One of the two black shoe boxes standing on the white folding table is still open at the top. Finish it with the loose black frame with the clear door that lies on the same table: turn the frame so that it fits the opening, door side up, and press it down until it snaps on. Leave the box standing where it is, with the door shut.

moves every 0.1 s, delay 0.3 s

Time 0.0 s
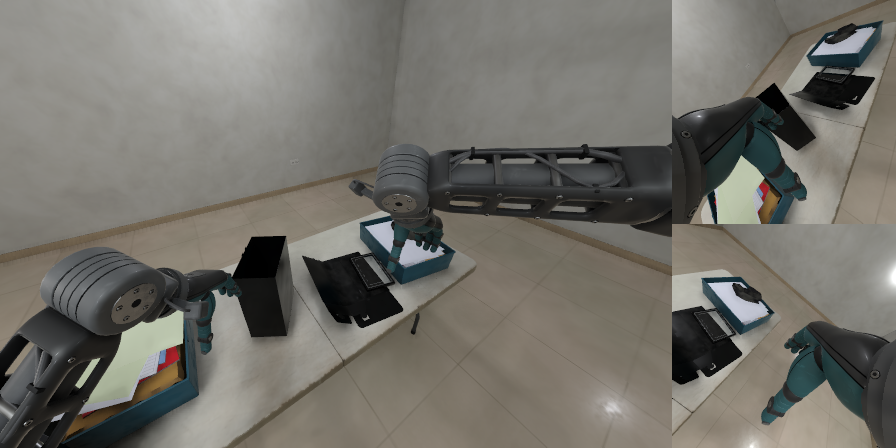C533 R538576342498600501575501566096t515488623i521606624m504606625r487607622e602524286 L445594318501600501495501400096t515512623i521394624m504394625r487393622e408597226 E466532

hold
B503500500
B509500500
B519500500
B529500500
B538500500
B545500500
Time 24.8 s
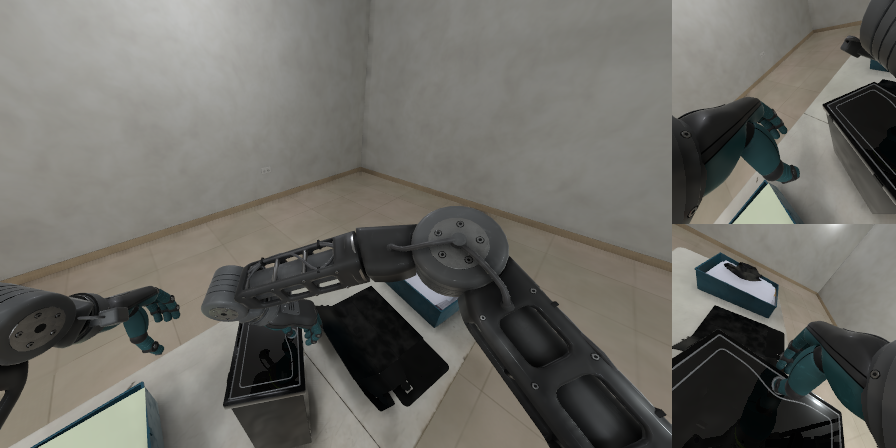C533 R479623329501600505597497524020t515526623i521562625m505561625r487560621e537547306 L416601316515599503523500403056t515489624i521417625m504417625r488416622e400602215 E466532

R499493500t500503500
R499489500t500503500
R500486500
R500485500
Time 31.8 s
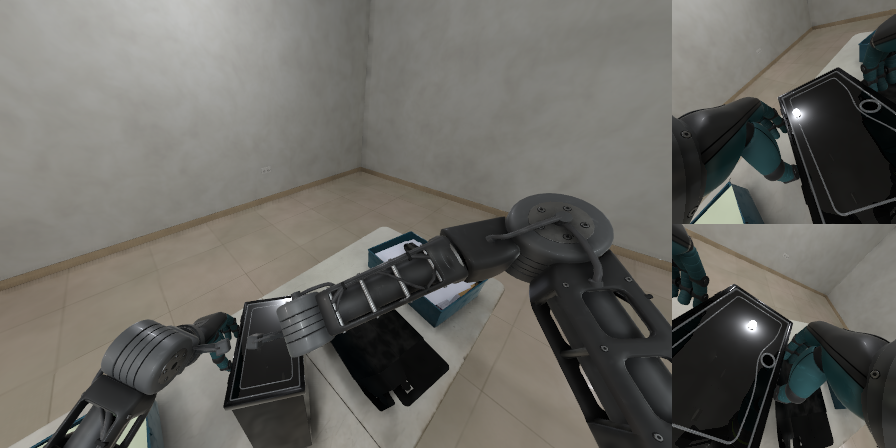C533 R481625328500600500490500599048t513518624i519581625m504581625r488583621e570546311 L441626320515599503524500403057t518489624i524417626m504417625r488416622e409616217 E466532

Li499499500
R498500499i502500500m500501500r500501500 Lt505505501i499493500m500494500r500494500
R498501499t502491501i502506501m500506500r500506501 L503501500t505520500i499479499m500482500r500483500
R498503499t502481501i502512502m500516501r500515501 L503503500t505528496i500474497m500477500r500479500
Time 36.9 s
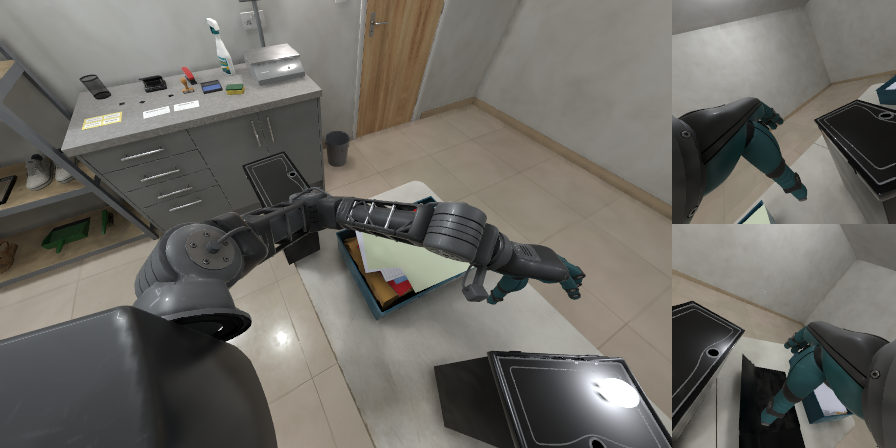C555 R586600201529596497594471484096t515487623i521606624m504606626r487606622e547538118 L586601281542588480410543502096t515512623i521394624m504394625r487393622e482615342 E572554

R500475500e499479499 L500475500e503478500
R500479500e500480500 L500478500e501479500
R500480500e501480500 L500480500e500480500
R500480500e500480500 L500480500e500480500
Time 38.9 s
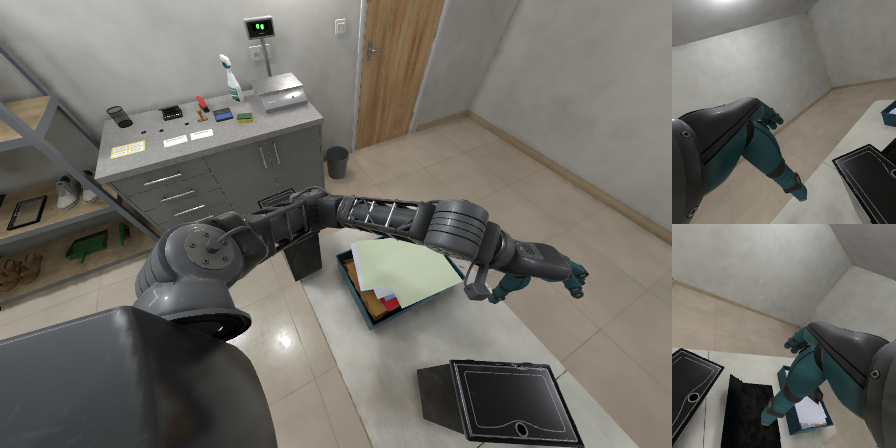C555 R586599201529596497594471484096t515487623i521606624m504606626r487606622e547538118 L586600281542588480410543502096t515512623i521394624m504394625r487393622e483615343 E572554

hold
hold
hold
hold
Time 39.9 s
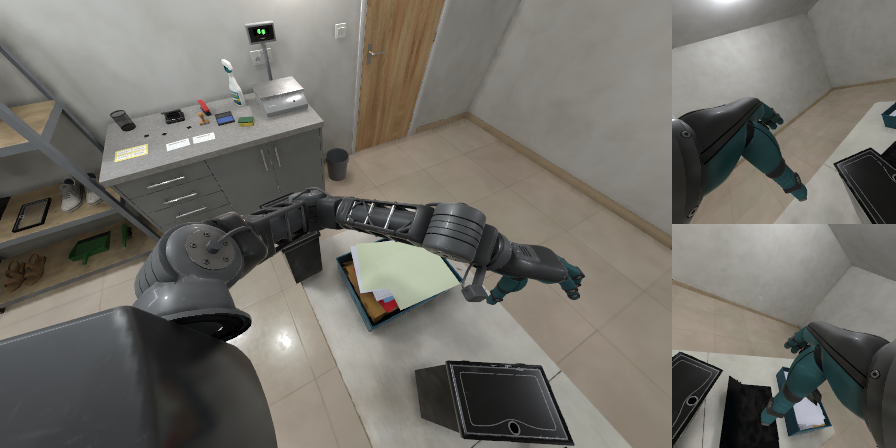C555 R586601201529596497594471484096t515487623i521606624m504606626r487606622e548537118 L586601281542588480410543502096t515512623i521394624m504394625r487393622e482614343 E572554

B501500536
B501500542
B502500547
B503500553
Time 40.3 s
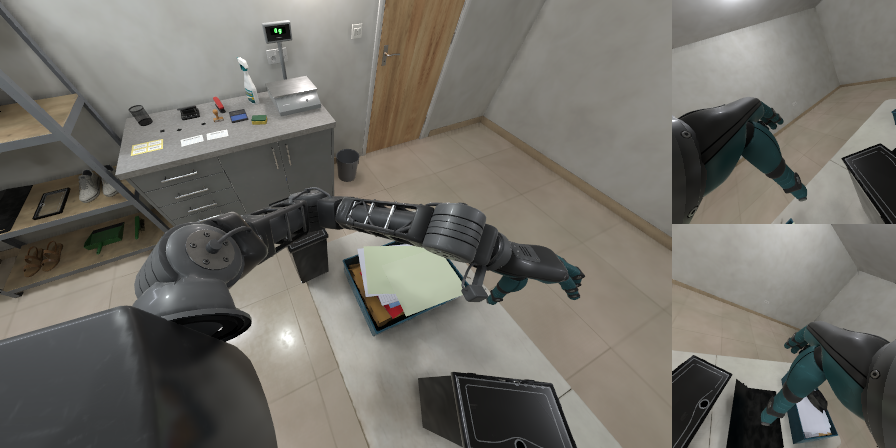C555 R586600201529596497594471484096t515487623i521606624m504606626r487606622e548537118 L586601281542588480410543502096t515512623i521394624m504394625r487393622e482614343 E572554

B503500558
B502500563
B503500567
B503499571
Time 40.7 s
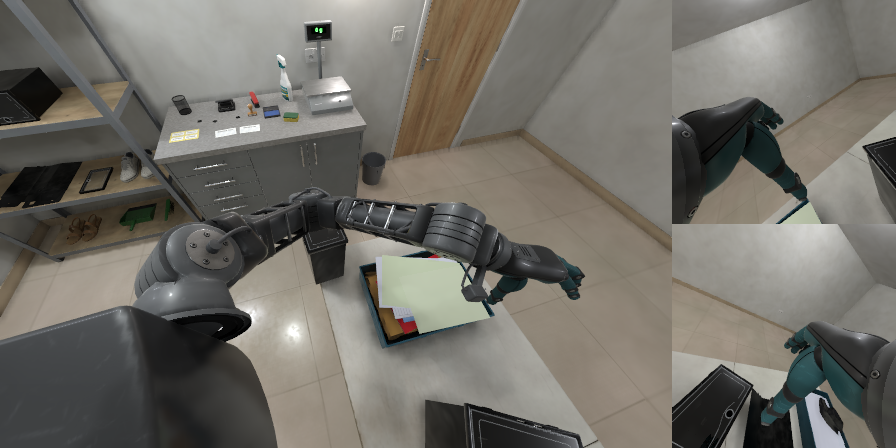C555 R586600201529596497594471484096t515487623i521606624m504606626r487606622e548537119 L586601281542588480410544502096t515512623i521394624m504394625r487393622e482614343 E572554

B503499575
B504499578
B504499580
B504499581
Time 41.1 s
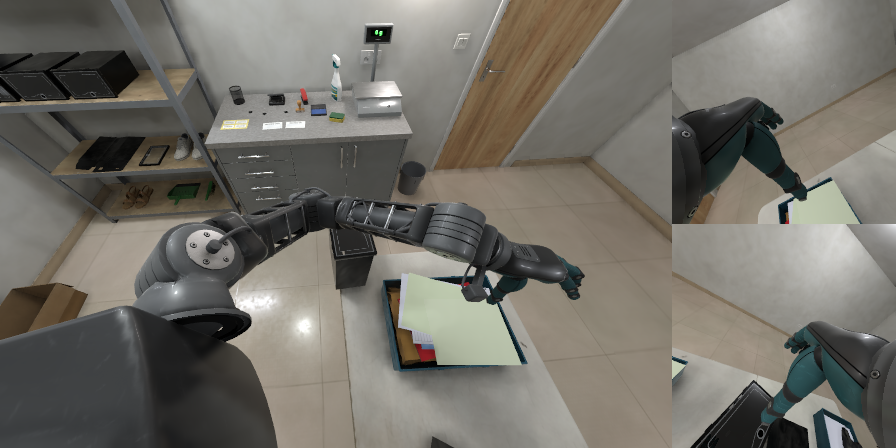C555 R586600202529596497594471484096t515487623i521606624m504606626r487606622e548537118 L586601281542588480410544502096t515512623i521394624m504394625r487393622e482614343 E572554

B504498583
B503497584
B503498584
B504498583
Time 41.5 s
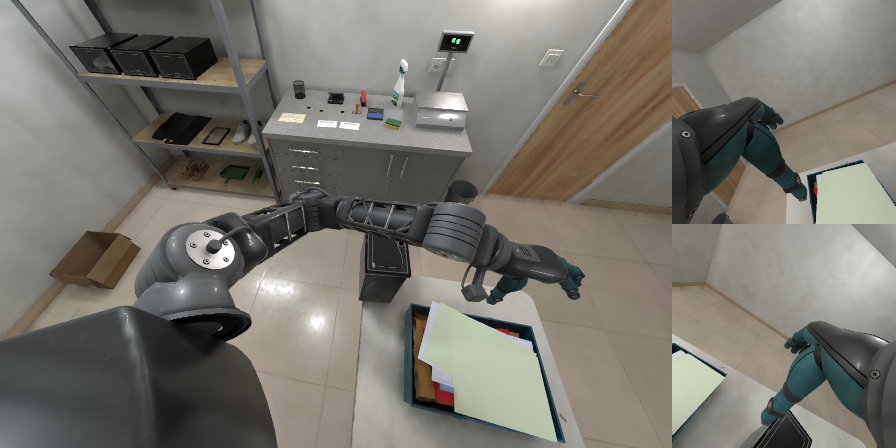C555 R586600201529596497594471484096t515487623i521606624m504606626r487606622e548537119 L586601281542588480410544502096t515512623i521394624m504394625r487393622e482614343 E572554

B503497582
B503497581
B503497579
B502497577
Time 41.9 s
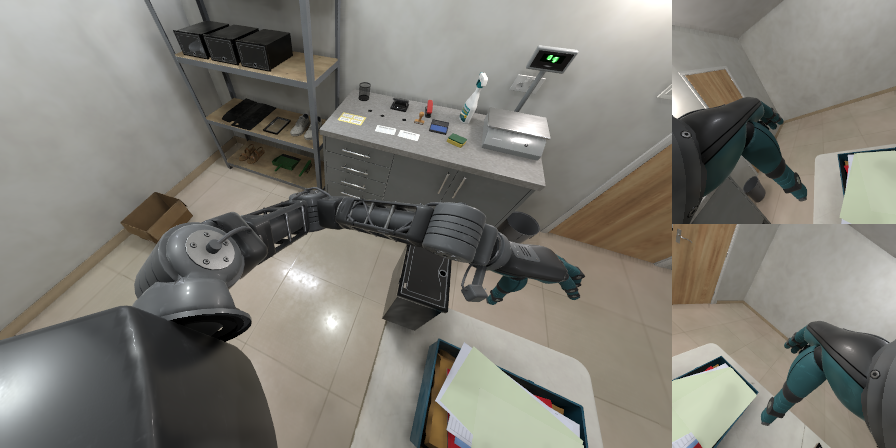C555 R586601202529596497594471484096t515487623i521606624m504606626r487606622e548537118 L586601282542588480410544502096t515512623i521394624m504394625r487393622e482614343 E572554

B502498573
B502498569
B501497566
B501497561
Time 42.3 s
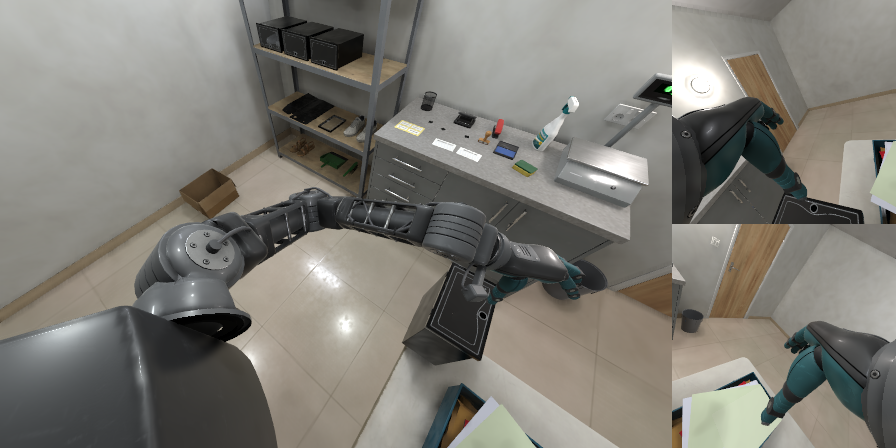C555 R586600201529596497594471484096t515487623i521606624m504606626r487606622e548537119 L586601281542588480410544502096t515512623i521394624m504394625r487393622e482614343 E572554

B501498556
B501498551
B501498545
B500499539
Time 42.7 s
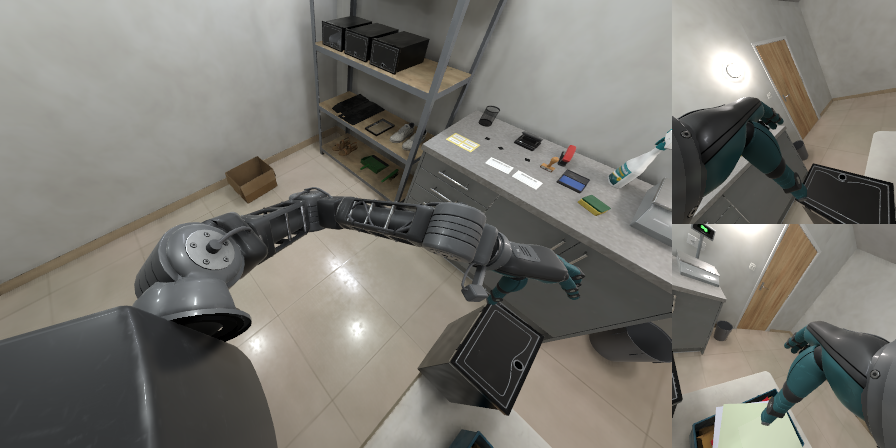C555 R586601201529596497594471484096t515487623i521606624m504606626r487606622e548537119 L586601281542588480410543502096t515512623i521394624m504394625r487393622e482614343 E572554

B500499533
B500499527
B500499520
B500500513
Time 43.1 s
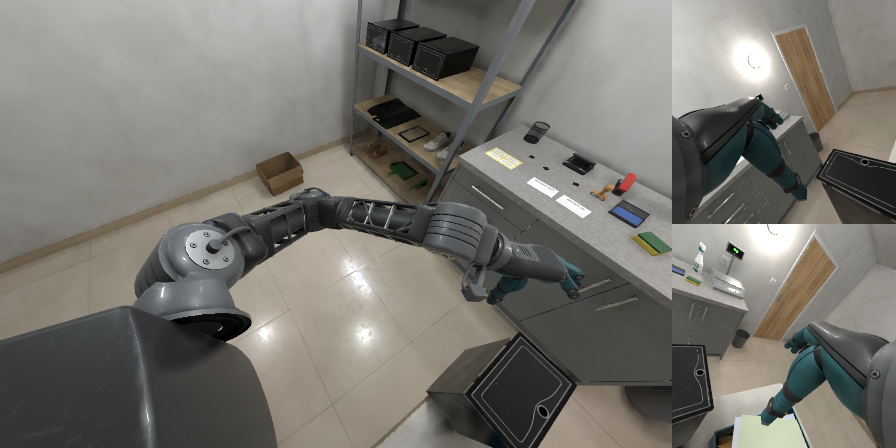C555 R586600201529596497594471484096t515487623i521606624m504606626r487606622e547537119 L586601281542588480410544502096t515512623i521394624m504394625r487393622e482614343 E572554

hold
hold
hold
hold
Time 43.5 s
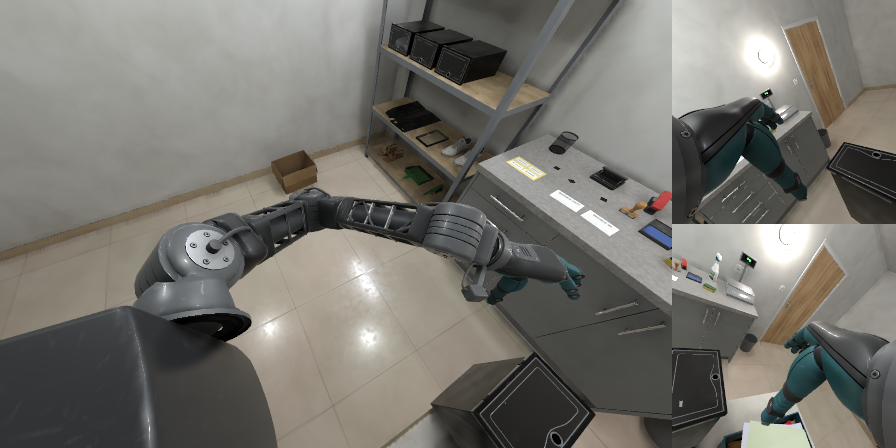C555 R586600201529596497594471484096t515487623i521606624m504606626r487606622e548537118 L586601281542588480410544502096t515512623i521394624m504394625r487393622e482614343 E572554

hold
E497500
E482501
E456502
E425503
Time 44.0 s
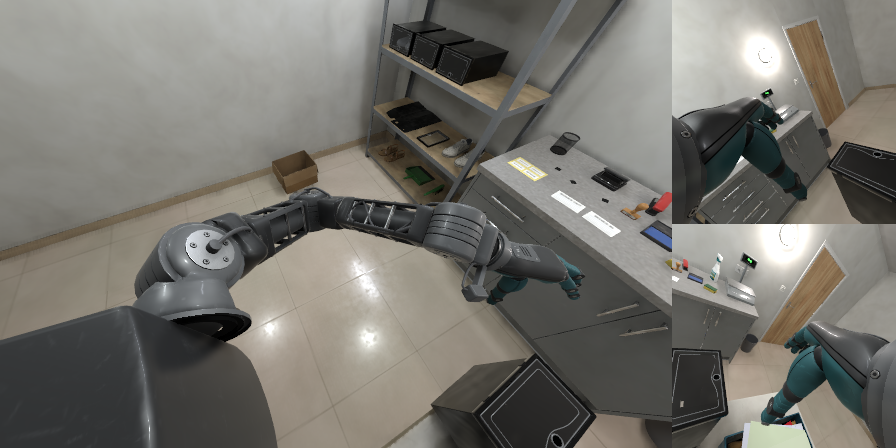C555 R586600201529596497594471484096t515487623i521606624m504606626r487606622e548537118 L586601281542588480410543502096t515512623i521394624m504394625r487393622e482614343 E572554

E395503
E370504
E352505
E343505
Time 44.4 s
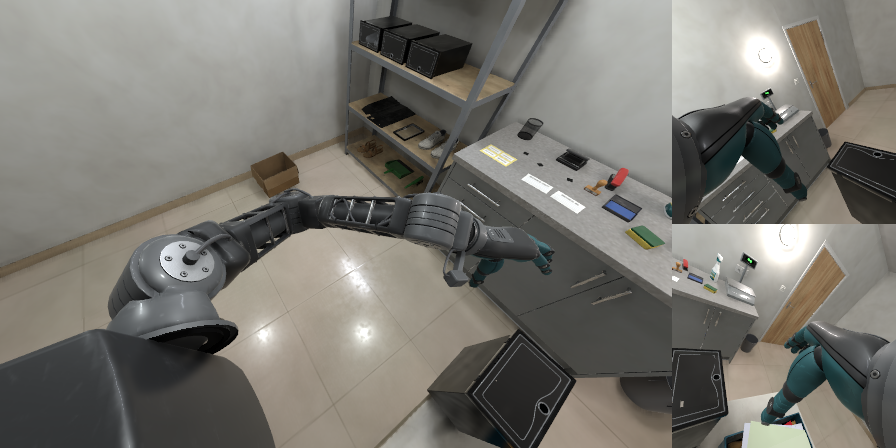C555 R590600215529596502596471499096t515487623i521606624m504606626r487606622e564537127 L578601294545588487411543488096t515512623i521394624m504394625r487393622e465614339 E563555

E343505
E352505
E369505
E394504
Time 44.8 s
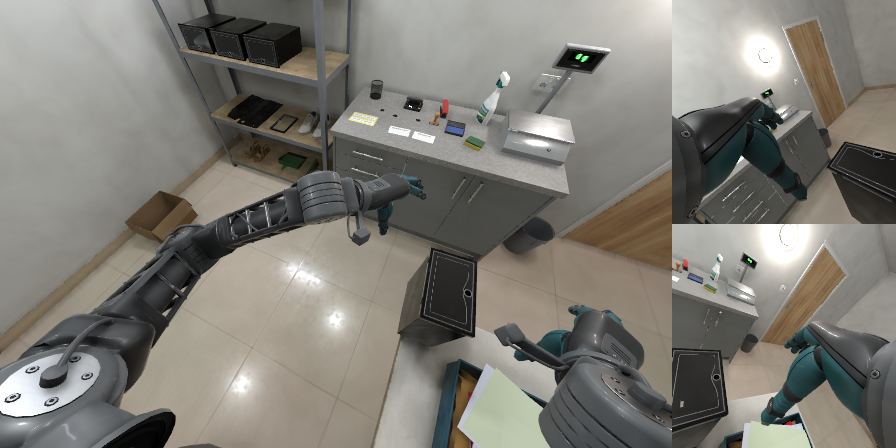C556 R583600271523596518579471554096t515487623i521606624m504606626r487606622e612537184 L528601329545588514433543440096t515512623i521394624m504394625r487393622e410614302 E528556

E426503
E458501
hold
hold
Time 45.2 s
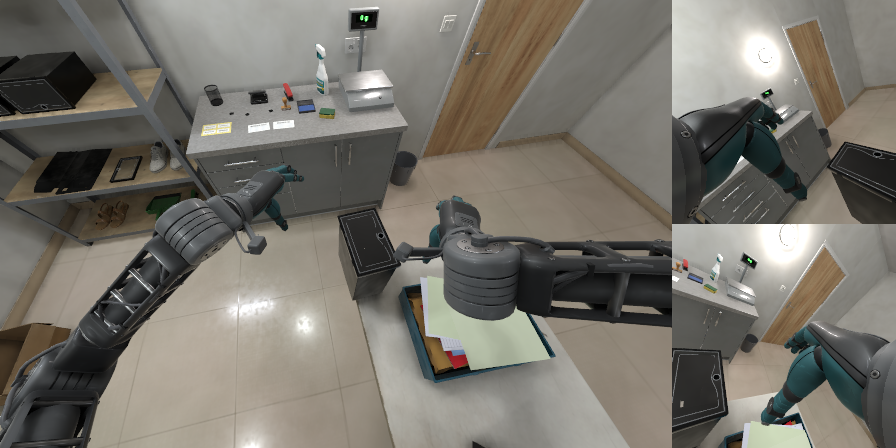C558 R546600312509596528535471589096t515487623i521606624m504606626r487606622e619536257 L468600329529588537479543413096t515512623i521394624m504394625r487393622e386614241 E494557

hold
hold
hold
hold
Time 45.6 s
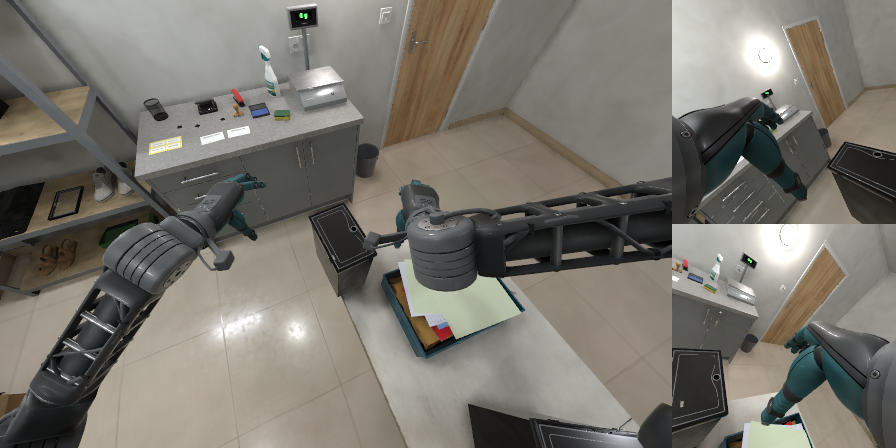C558 R534600318505596529522471593096t515487623i521606624m504606626r487606622e614536274 L455600324523588541491543410096t515512623i521394624m504394625r487393622e386613225 E486557

R499504504499498500500t500508501i500488501m500492499r500491500 L503504501499498500500t500492502i500513502m500508500r500508500
R498509509498496500500t500512501i500484501m500488499r500488500 L507509503497496500500t500488502i500517502m500512500r500512500
R497516516496493499500t500515501i500486501m500489500r500488500 L513516506494492499500t500490501i500515501m500512500r500511500
R494523523495489499500t500513500i500489500m500487500r500488500e506521506 L518522508492489499500t499489500i500510500m500512500r500511500
R493528528494487499500t500512500i500495500m500487500r500488500e506523507 L522526509491487499500t499491500i500503500m500512500r500511500
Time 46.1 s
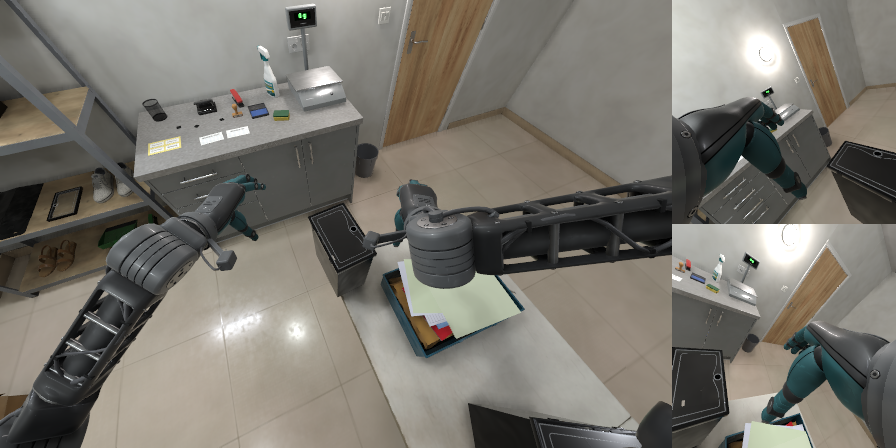C558 R534601320504596528520472594094t515492624i521599625m504602625r488602622e615537274 L455602324522589540494542410094t515509624i521401625m504398625r487397622e387614225 E486557

R493531530493486499500t500506500i500496500m500490500r500495500e502524508 L523529510490486498500t500490500i500504500m500510500r500510500
R493531532493485500500t500504500i500497500r500496500e500525508 L524529511490486498500t500497500i500503500m500505500r500504500
R492532532494485500500t500511500i500493500r500498500e499519508 L524529511490486499500t500498500m500502500r500503500
R492532532494485500500t500502500i500498500e492512510 L523529510489486499500t500498500i500502500
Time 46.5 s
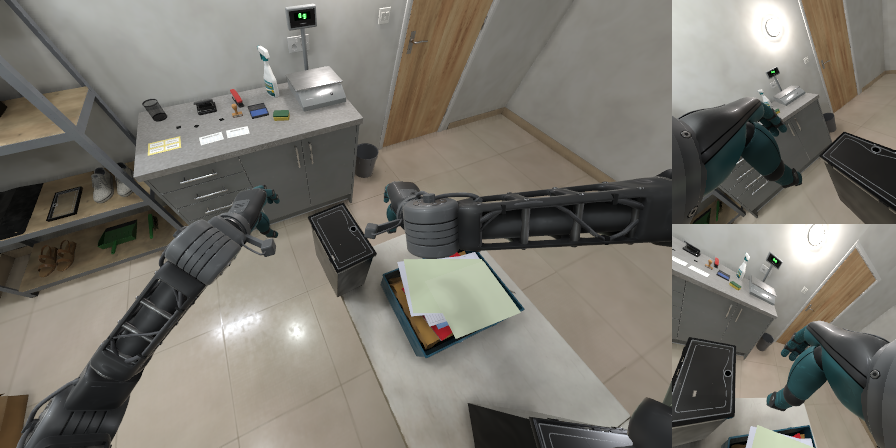C558 R531611330502598520504480598063t515508624i521586625m504586625r488586622e616544277 L463612327518593532510531405067t515495625i521413626m504413625r487412622e396618232 E486557

R492532532493485499500e487508512 L522529510489486499500
R492532531493486499500e485508513 L522530510490486499500t500502500i500499500
R492533529494487500500e485517514 L522531510491487499500t500491499i500506499m500504499
R494536522496489500500t500499500e488522512 L518533508492489499500t500499500i500501500m500501500
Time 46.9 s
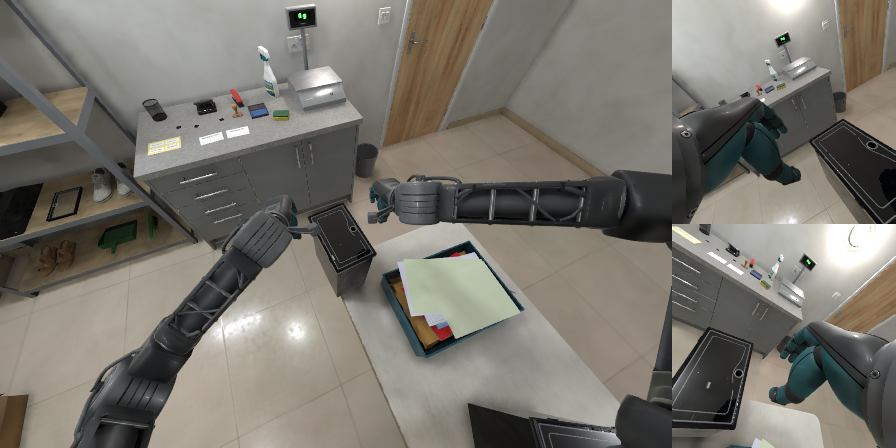C558 R528625343500600509482491598053t515514624i521581626m504583625r488584622e614552281 L473625331515597520531514406060t515491625i521416626m504417625r488416622e410621241 E486557

R496539515497493500500 L513537506494492499500t501487498i500507499m500504499
R497539507498496501500 L507540503t500503500i500497500m500498500
R498536502 L503539501499498500500
R500527500 L500530499500499500500
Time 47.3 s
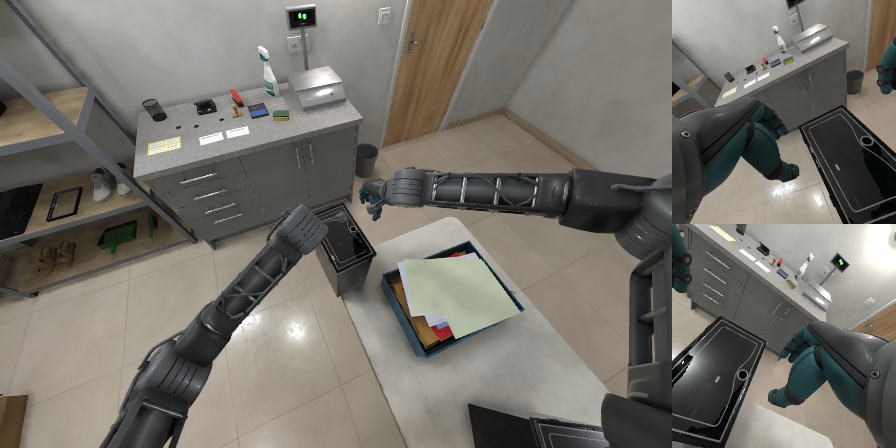C558 R525640354501600501465499594057t515511624i521583626m504583625r488584622e608558287 L482639335514599509548501412053t515487625i521419625m504419625r488417622e425622247 E486557

R500516500 L500518500
R500507500 L499508501
L499503500
hold
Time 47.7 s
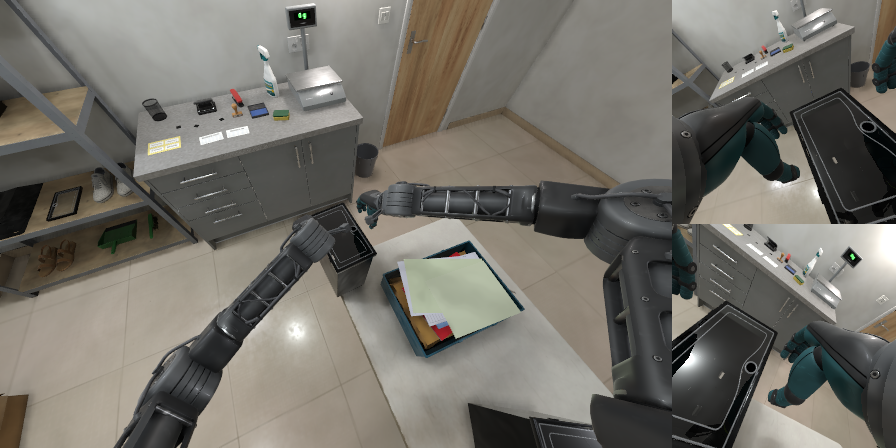C558 R525654355500600500463500593057t515511624i521583626m504583625r488584622e604565290 L483653335514599507550500413057t515489624i521417625m504417625r488417622e428627244 E486557

hold
R497512500500500499500 L502512501e499500499
R495523499 L502524501
R497524499 L501524500500501500500
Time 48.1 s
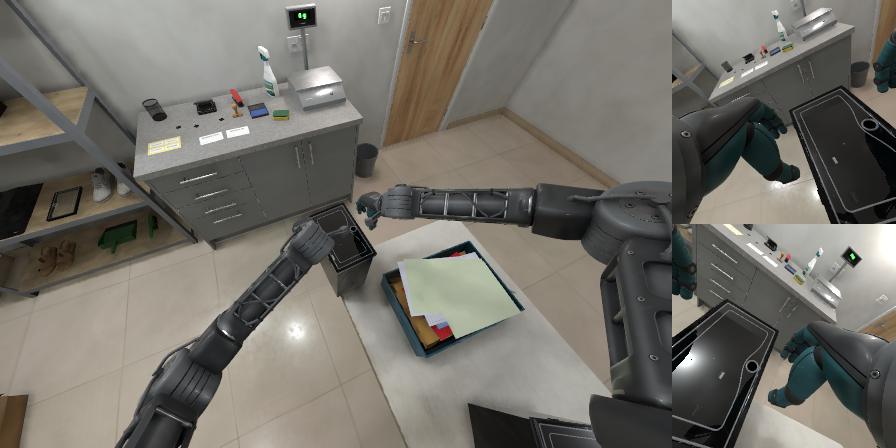C558 R525655355500600500463500593057t515511624i521583626m504583625r488584622e604566290 L483655335514599508550500413057t515489624i521417625m504417625r488417622e428627244 E486557

R500518500e494506503 L502518500
R500513501 L503513502
R497509500 L503510502
R494505496 L506505503
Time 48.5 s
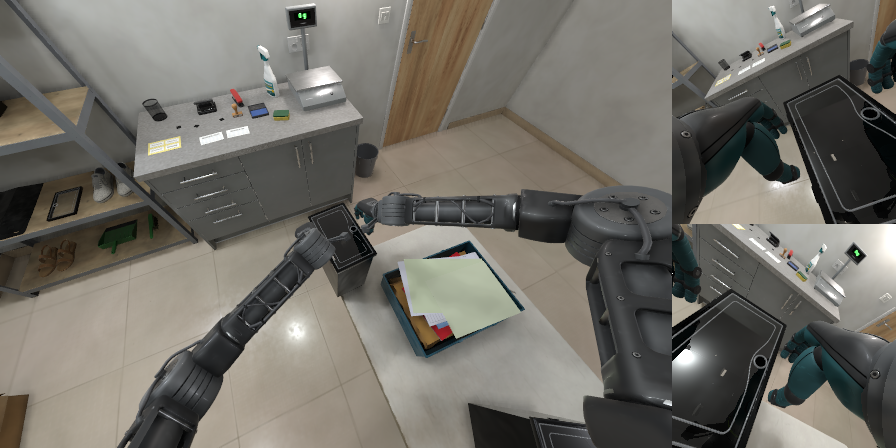C558 R524663355501600500463501593057t515511624i521583626m504583625r488584622e601570291 L484663335514599507549500413057t515489624i521417625m504417625r488417622e428628242 E486557

R492501495 L508502504
R493500497 L507500503
hold
Lt504500500
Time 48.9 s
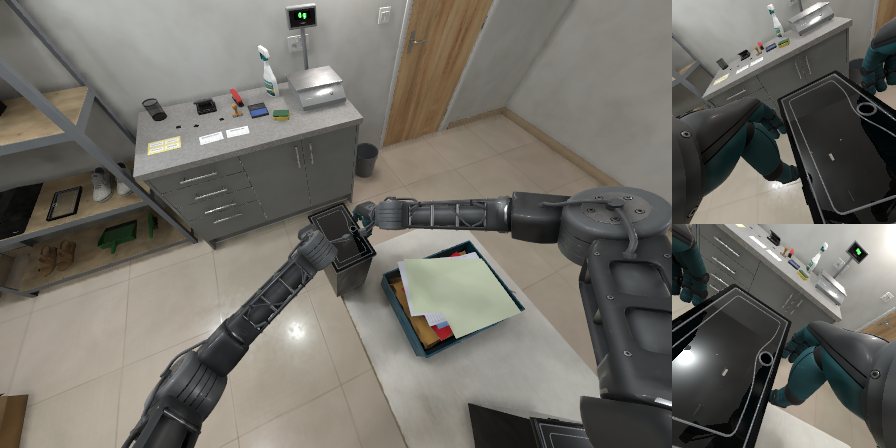C558 R523666355501600500463500593057t514511624i520583626m504583625r488584622e599571292 L485667337513599508549500413057t514489624i520417625m504417625r488417622e430629242 E486557

Rt504499501
R496500496i503500500 L505499501t505500500
R495499496t505499501 Li503500500
R493498496500498501500t505499500 L506497502t506500500
R492495496t506499500i504500500 L507495502i504500501
R492493496 L508492502t507500501
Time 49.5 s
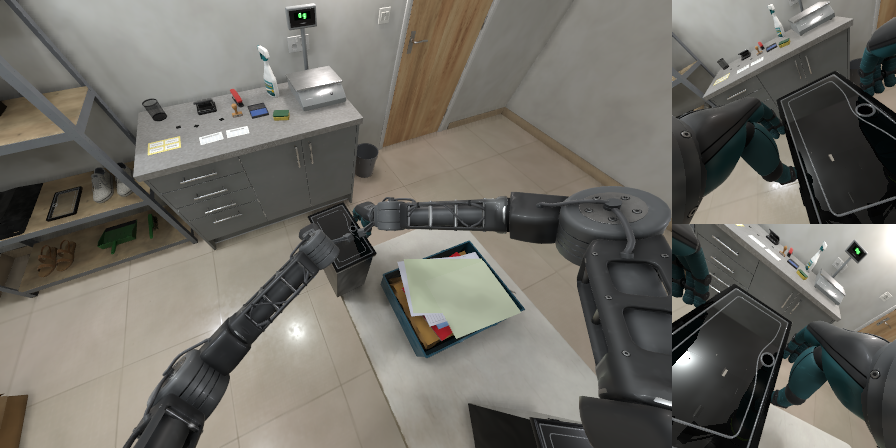C558 R522666355501600500464500593057t512511625i519583625m504583625r488584622e599572292 L486667337513599508550500413057t512489624i519417625m504417625r488417622e431629243 E486557

R493492495 L509490501t508501501i504501501
R494493493t507498500 L510490500i505501500
R497494489500499501500i505499500 L513492497t509501500
R500496486t508498500 L516494493i505501500
